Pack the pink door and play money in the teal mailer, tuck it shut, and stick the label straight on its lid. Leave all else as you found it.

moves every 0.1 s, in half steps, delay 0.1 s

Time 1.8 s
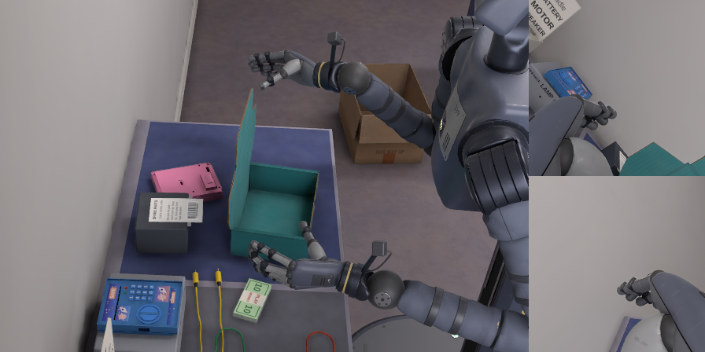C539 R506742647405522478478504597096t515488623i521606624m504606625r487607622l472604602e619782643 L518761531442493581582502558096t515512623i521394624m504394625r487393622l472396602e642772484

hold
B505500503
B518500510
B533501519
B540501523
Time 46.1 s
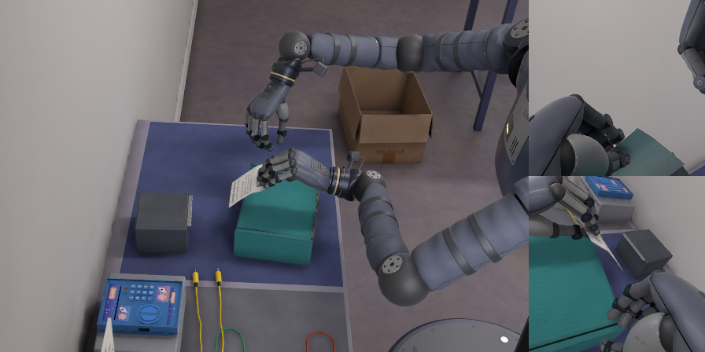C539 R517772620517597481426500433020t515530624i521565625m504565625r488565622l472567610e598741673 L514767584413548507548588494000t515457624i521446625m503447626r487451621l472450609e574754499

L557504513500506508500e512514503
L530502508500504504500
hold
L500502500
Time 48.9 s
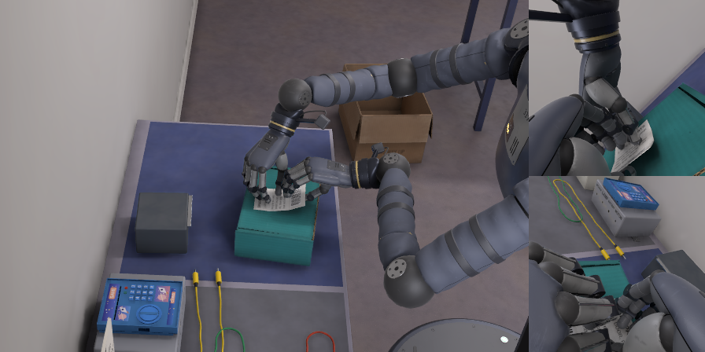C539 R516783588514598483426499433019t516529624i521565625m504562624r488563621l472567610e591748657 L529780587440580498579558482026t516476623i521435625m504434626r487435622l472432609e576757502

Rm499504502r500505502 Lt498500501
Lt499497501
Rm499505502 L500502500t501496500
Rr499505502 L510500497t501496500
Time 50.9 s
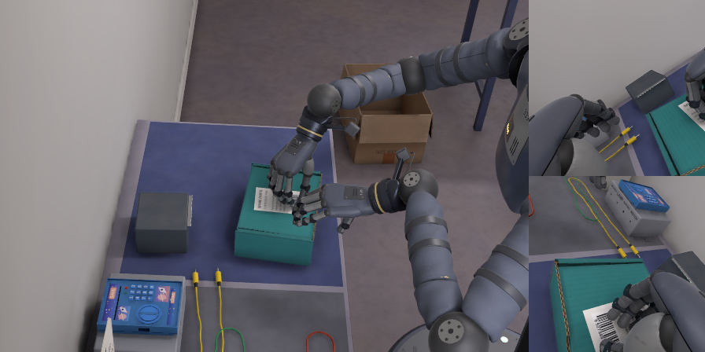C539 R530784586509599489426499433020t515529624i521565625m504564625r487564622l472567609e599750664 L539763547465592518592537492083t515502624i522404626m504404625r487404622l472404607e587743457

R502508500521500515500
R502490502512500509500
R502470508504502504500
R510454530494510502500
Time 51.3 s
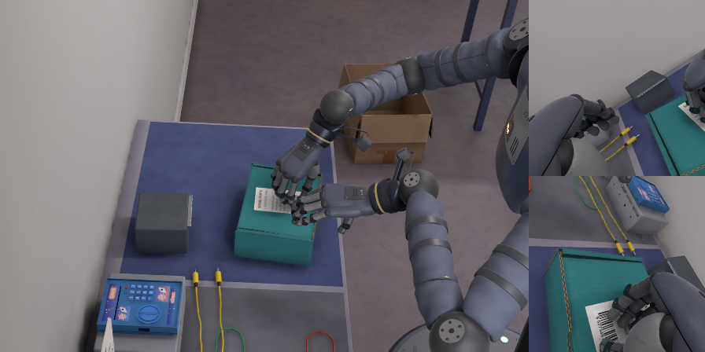C539 R530783586498600502426500433021t515529624i521565625m504564626r487565622l472567609e598750664 L539763548465592518592537492085t515503625i522404626m504403625r487403622l472404607e587743457

R519450553486520505500
R526456571480526507500
R530464577478528507500t500496500i500504500m500505500r500505500l500505500
R530468575480528505500t500487500i500513500m500513500r500513500l500512500
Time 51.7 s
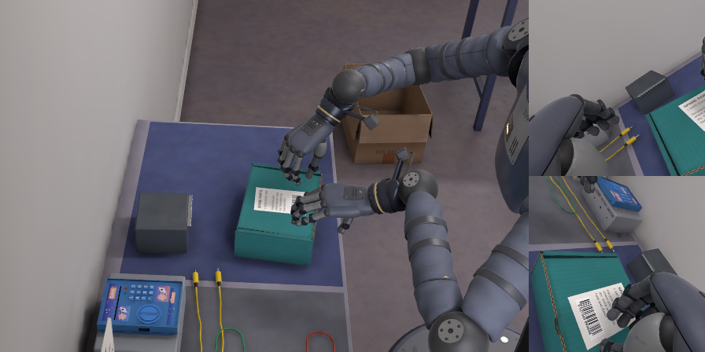C539 R534773596494600494418491444021t515529624i521565625m504564626r487565622l472567609e606748673 L539763548465592518592537492085t515503625i522404626m504403625r487403622l472404606e587743457

R528470569482526505500t500480500i500520500m500519500r500520500l500520500
R521476555484520505500t500475500i500524500m500523500r500518501l500520498
R514484539488514503500t500479500i500520500m500520500r500520500l501515497
R507492520494508500500r500513499l501508497
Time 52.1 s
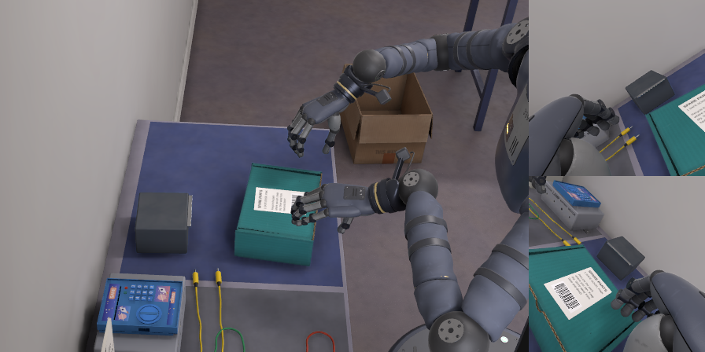C539 R539767611487597481410481462061t515509625i521585626m504584626r487584622l472588609e621745685 L539763548464592518592537492085t515503625i522404626m504403625r487403622l472404606e587743457

Rl500506498
hold
R500500500
hold
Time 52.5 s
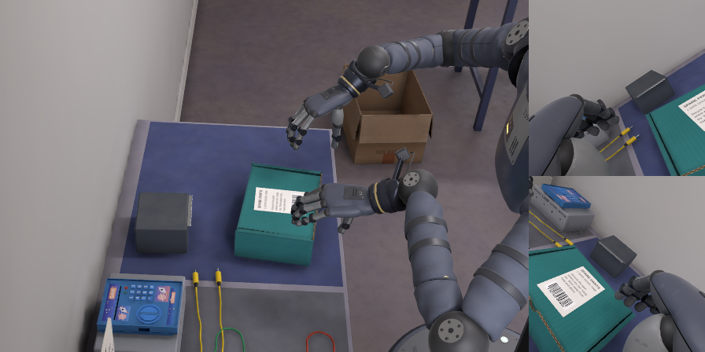C539 R540766613486597479408479466085t515496625i521597626m504597626r487597621l472597606e624744687 L539763548465592518592537492085t515503625i522404626m504403625r487403622l472404606e587743457

hold
hold
hold
hold
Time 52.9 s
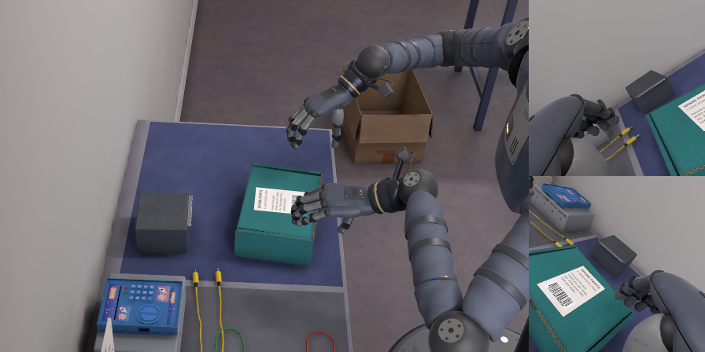C539 R540766613486597479408480466086t515496625i521597626m504597626r487597621l472598606e624743687 L539763548464592518592537492085t515503625i522404626m504403625r487403622l472404606e587743457

hold
hold
hold
hold
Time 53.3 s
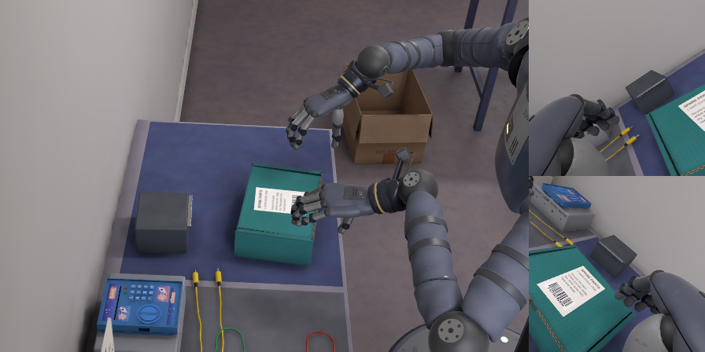C539 R540766613486597479408480466086t515496625i521597626m504597626r487597621l472598606e624743687 L539763548464592518592537492085t515503625i522404626m504403625r487403622l472404606e587743457

done
